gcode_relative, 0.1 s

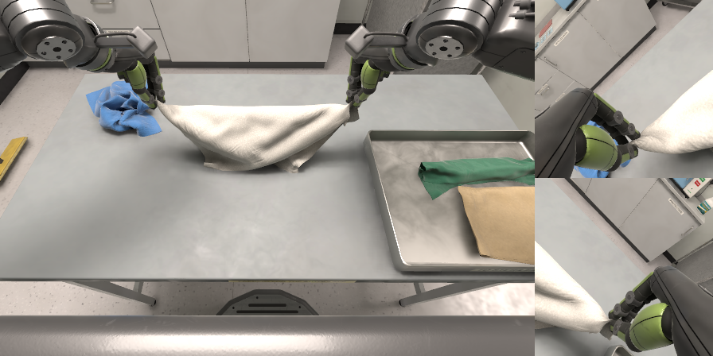R 491 -171 981, 0 1 -100, 98 21 0, 0, tips 17 37 124, 25 47 125, 6 46 124, -10 43 56, -22 42 51. L 493 223 978, 0 0 -100, -99 15 0, 0, tips 15 -35 126, 27 -49 125, 6 -50 127, -10 -43 56, -22 -41 51. Base. Head 0 58. Camera 91 0 1326, 53 0 -85, 0 -100 0

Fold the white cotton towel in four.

T1 G91 G1 X10.8 Y0.1 Z-10.7
T2 G91 G1 X10.2 Y0.1 Z-10.9
